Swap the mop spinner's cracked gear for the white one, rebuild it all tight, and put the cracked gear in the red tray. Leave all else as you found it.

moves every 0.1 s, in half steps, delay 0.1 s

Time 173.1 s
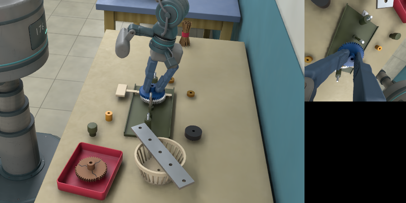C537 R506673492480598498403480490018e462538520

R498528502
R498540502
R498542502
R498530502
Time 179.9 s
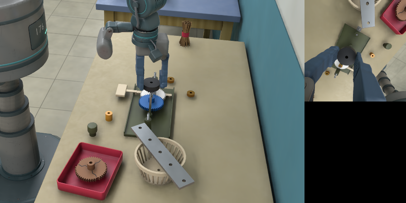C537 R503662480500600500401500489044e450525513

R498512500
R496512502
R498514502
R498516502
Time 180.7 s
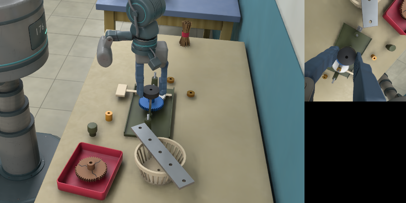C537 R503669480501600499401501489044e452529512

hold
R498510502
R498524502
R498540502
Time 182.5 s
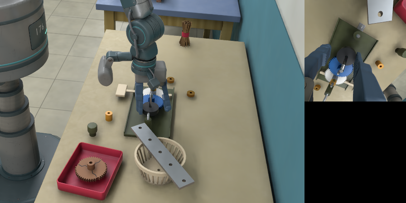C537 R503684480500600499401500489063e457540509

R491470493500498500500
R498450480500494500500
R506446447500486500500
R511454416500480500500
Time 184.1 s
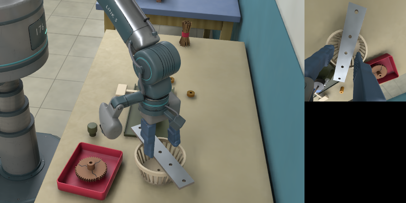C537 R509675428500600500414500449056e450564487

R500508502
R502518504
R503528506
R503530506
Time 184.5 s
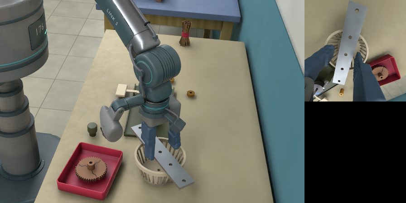C537 R510678428500600500414500449056e450566487

R503524506
R504510504
R500502504
hold
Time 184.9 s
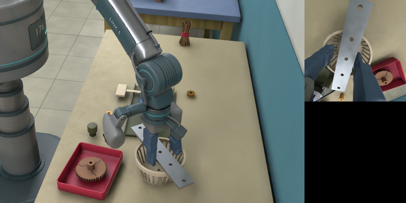C537 R511682428500600500414500449056e451571487

hold
R498496502500500500460
R498496502500500500460
R498496502500500500460
R498496502500500500460
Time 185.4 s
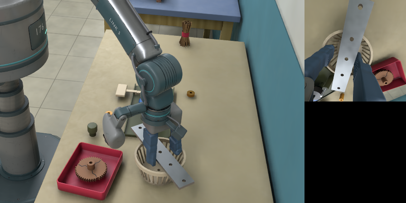C537 R511683428500600500414500449052e451571487

R498496504500500500490
R498496504500500500490
R498496502500500500490
hold
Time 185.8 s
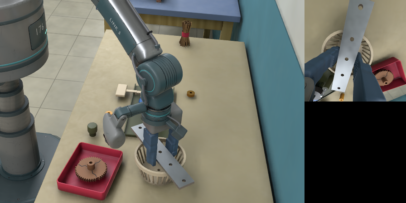C537 R511682428500600500414500450040e451571487

R496496502
hold
hold
hold
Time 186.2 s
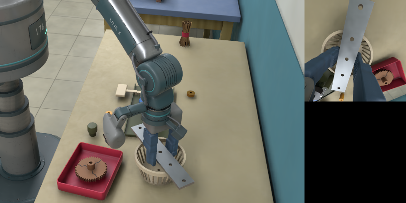C537 R511682428500600500414500449040e451571487

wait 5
R496478502
R497456506
R496428519500504500500
R494414539500510500500
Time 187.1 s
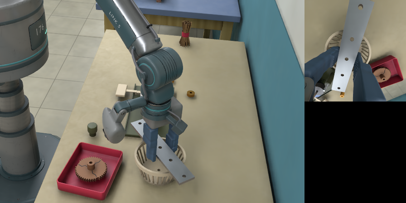C537 R511677429500600500414500450040e451568487

R491424567500518500500
R488448594500524500500
R488470608502528500500
R488478610502530500500
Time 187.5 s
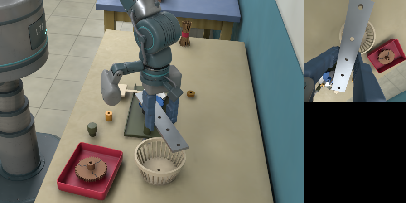C537 R509664444501600499407500463040e450546495

R486486610502530500500
R486490612502530500500
R486496612502530502500
R488502610502528502500
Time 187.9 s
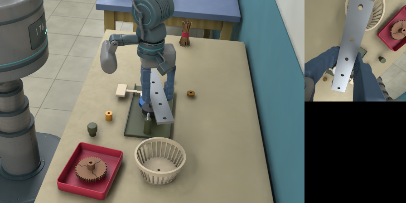C537 R506662468501600500401501485040e450532506

R488510608502528500500
R487516602500526500500
R490522574500520500500
R495522543502512500500
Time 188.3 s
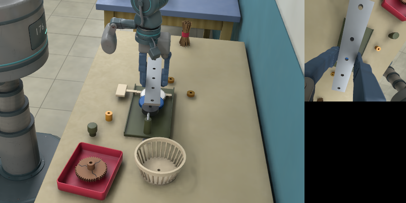C537 R504665489500600499400500505040e452525517

R496514519
hold
hold
hold
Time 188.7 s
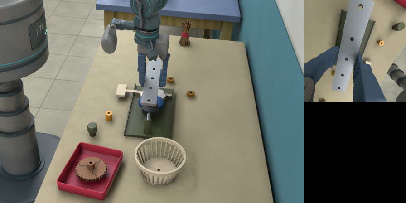C537 R504668493500600500400500509040e454526519

hold
R500496500
R500498500
hold
hold
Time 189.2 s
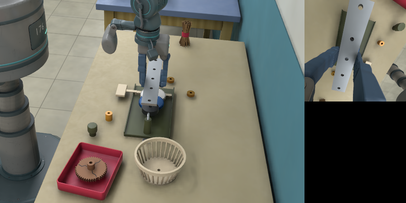C537 R504669493500600500400500509040e454526519

hold
R500500502
R500508500
R498512500
R498512500498500498500
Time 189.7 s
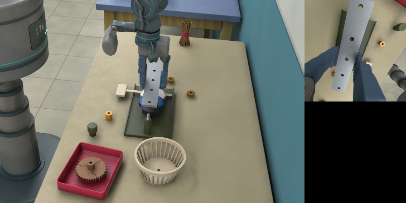C537 R504670492500600500400500509040e455527518

R498512502
R496514504
R498512502
R498508502
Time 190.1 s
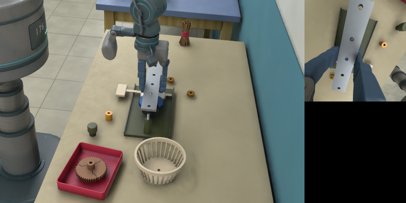C537 R504674492500600499400501509040e456530518

hold
R498498502
hold
hold
R498504502
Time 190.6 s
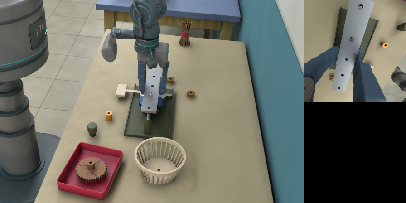C537 R504675492501600499400501509040e457531517

R498510502
R498512502
R498508502
R498506502
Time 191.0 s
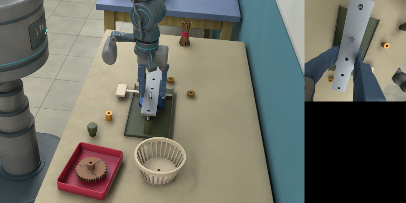C537 R504678492500600499400500509040e458532517

R500502500
R500500500
hold
R498496502
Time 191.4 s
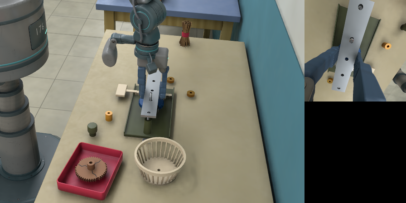C537 R504679492501600499400501509040e458534517

hold
R498498502
R498508502
R498516502
R498516502
R498510502500500500516
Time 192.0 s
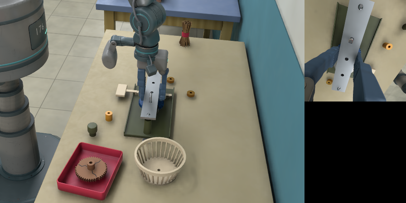C537 R504681492501600499400501509040e459535516

hold
R498498502
hold
hold
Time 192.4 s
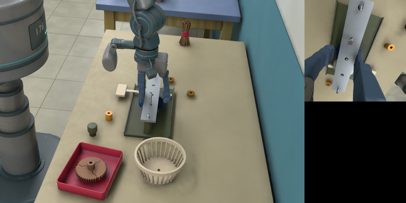C537 R504683492500600500400501509057e460537516

hold
R494494503
R492486503
R494462503
R501442508500498500495
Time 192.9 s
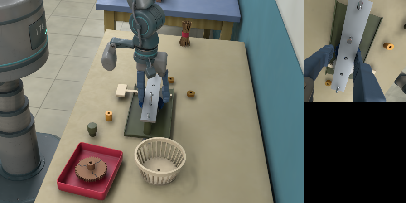C537 R503682493500600500400500509057e459536516

R514434533500486504500
R527442563501474508490
R537462582499464512500
R540482590500460514495
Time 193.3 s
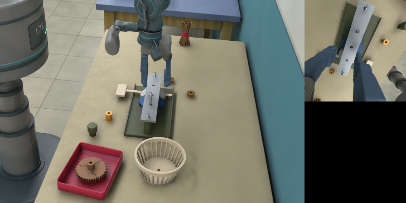C537 R506670499498600500400498499047e457528523

R541500592497460512500
R540512590497460512493
R538526586497462510500
R537542580497466508500
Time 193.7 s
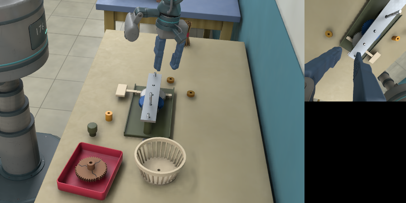C537 R515669518488599496405488470035e464531536

R529560565497472506500
R521572546497478506500
R511564525
R503544510500496500500
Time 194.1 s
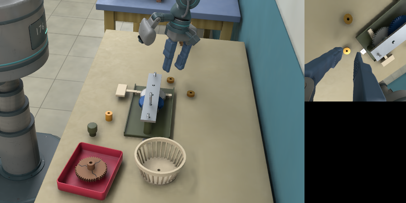C537 R522682532483598490415480451035e473544546

R498518500
R498504500
hold
hold
